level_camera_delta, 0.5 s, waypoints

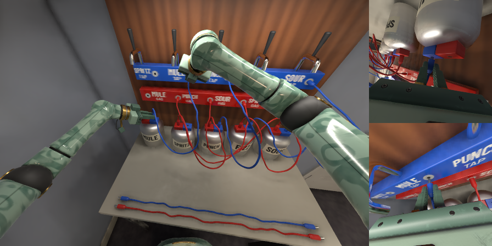R 23 227 514, -16 67 73, 93 34 -11, 15. L -170 416 490, 73 51 45, -52 -1 86, 15. Base. Camera 615, 0 69 72, 100 0 0

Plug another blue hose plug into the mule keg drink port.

R502494496503502500486 L500502500498501500485 B500500500
